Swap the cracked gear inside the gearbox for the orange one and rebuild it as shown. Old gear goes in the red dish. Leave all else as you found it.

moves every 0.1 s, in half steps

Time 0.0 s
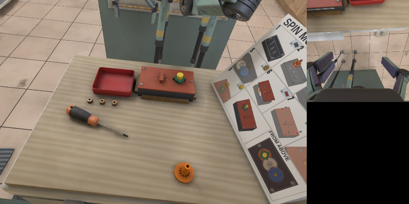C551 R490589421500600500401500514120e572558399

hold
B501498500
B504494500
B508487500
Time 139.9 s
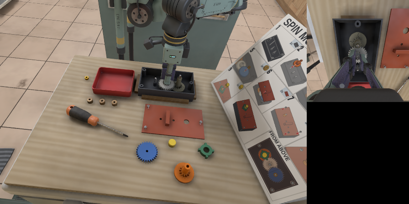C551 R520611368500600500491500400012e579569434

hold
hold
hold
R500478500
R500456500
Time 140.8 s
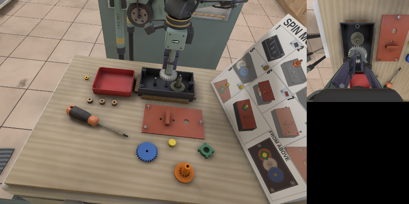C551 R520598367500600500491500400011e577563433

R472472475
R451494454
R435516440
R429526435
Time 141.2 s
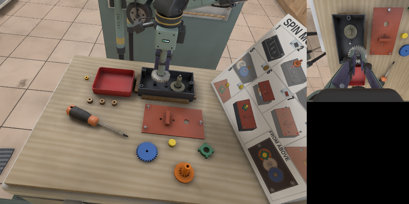C551 R511595359500600501491501400011e571559422

R428534433
R431540435
R436546442
R443550449
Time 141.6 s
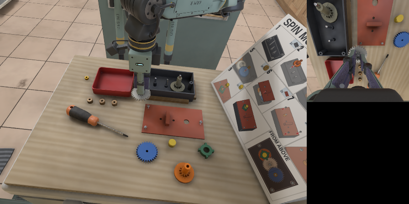C551 R497604346501600501491501400011e562559405

R456550459
R472546475
R488538487
R497526496500500502516
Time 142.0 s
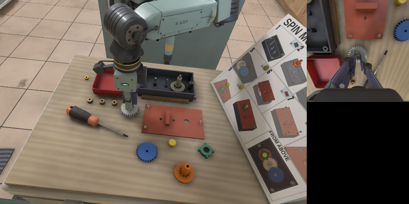C551 R490613340500600500491500400011e558563398

R500514500e502500502
hold
hold
hold
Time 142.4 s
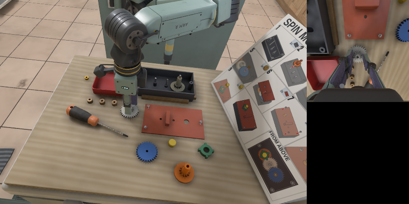C551 R490615340500600501491501400028e558563398

hold
hold
hold
R511478507
R524454515
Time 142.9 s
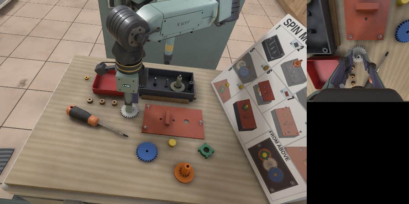C551 R491612340500600501491500400028e559562399

R549444532
R573450549
R587460559500500500500
R591468560
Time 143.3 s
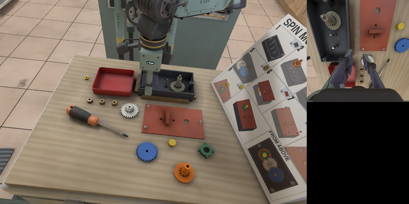C551 R507602351500600500491499400028e567559412

R595474562
R591482560
R580492556
R569498547
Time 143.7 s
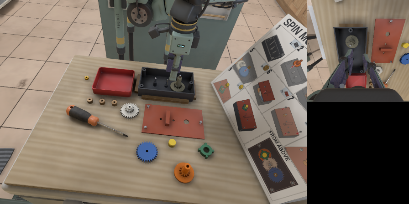C551 R525599363499600500491499400028e576563431

R549508532
R531514518
R513512508
R504504503
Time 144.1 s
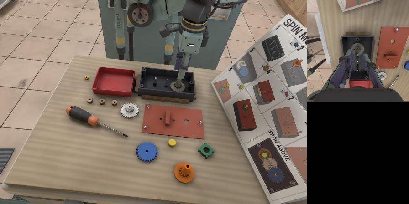C551 R530600366500600500491500400028e579566438

hold
hold
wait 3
R500514500
R500530500
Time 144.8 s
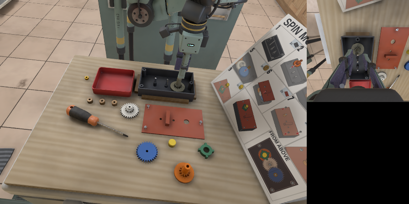C551 R530601367500600500491500400028e579566438

R500538500
R500538500
R500534500
R500528500
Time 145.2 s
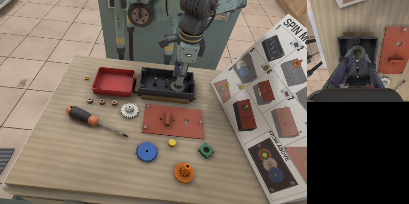C551 R530609367500600500491500400028e581570438

R500516500
hold
hold
R500500500500500500481
hold
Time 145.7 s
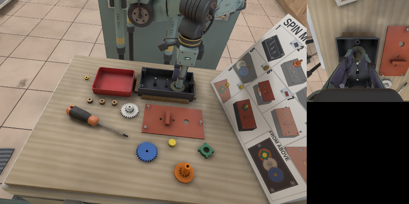C551 R530611367500600500491500400027e581571438

hold
hold
hold
hold
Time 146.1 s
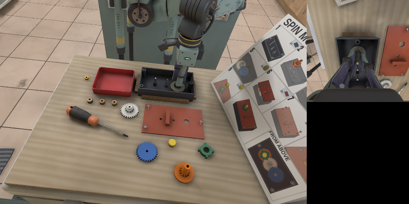C551 R530611367500600500491500400014e581571438

hold
hold
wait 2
R500476500
R500452500
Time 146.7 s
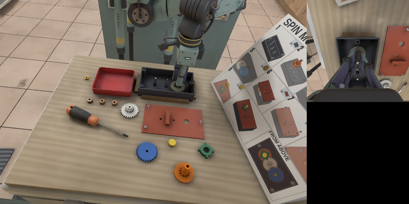C551 R530610366500600500491500400014e581571438

R500438500
R498436500
R494436501
R484438500
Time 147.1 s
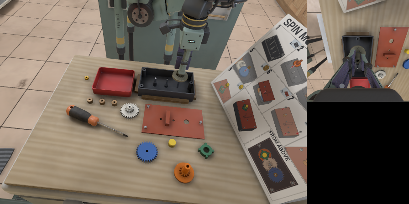C551 R530596367500600500491500400013e578564437

R450456501e477458481
R415474501e474466459
R393490502e474480439
R389502503500500500500e472490429
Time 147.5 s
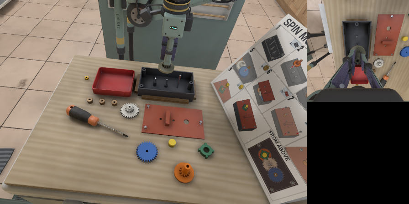C551 R515589367500600500491500400014e573557429

R385512503
R385518503
R389526503e458492427
R397530502e459510421
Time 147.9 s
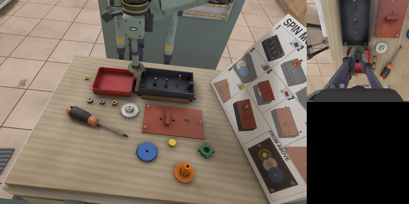C551 R491593368501600500491500400014e564553414

R411534502e463510432
R432536501e468516444
R458532502e484526458
R478528501e494532469
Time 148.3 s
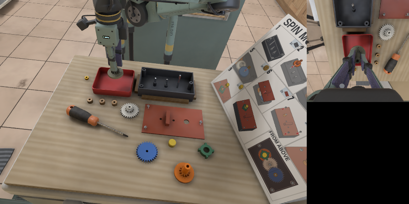C551 R476600368501600500491500400014e557557401

R492516499
R498506500
hold
hold
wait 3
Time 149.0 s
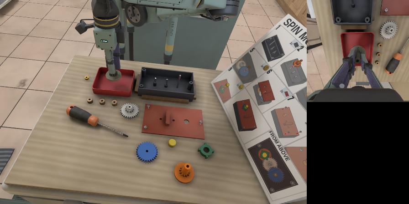C551 R475602368500600500491500400013e557559399

R500524500
R500546500
R500548500
R500534500500500500516
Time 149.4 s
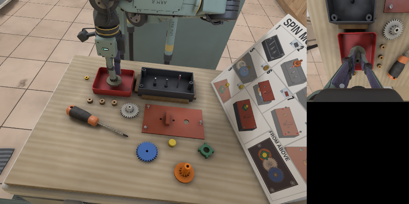C551 R475609368500600500491500400014e558562398

R500518500
hold
hold
hold
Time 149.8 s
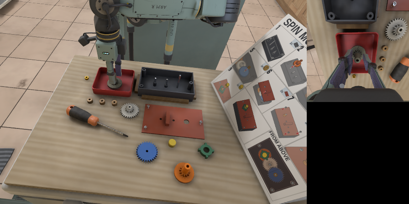C551 R475612368500600500491500400030e559563398

hold
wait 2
R500478500
R502454498
R513436480
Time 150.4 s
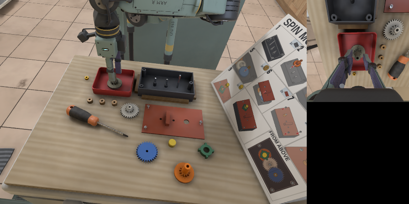C551 R475609368500600500491500400030e558561399

R529434460
R544446438
R556462422
R561478413
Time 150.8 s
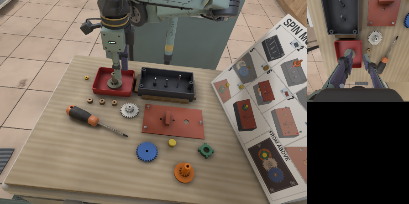C551 R483595356500600501491501400030e558560399

R563486411
R562492409
R563496411
R563502411
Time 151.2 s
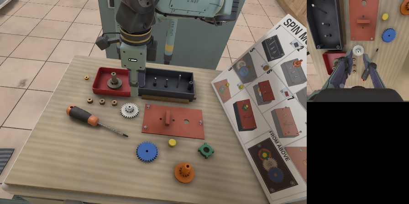C551 R496593337500600501491501400030e557562397

R565506411
R563508411
R561510411
R561514411
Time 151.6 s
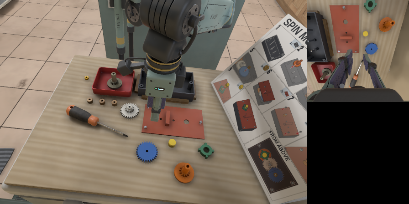C551 R510594318499600501491501400030e552564391

R561518411
R561522413
R558524418
R551526427
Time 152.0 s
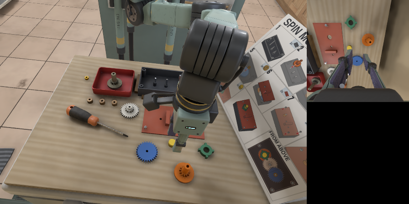C551 R523598300499600502491502400030e542567382

R539528442
R525528462
R513524478
R507514489
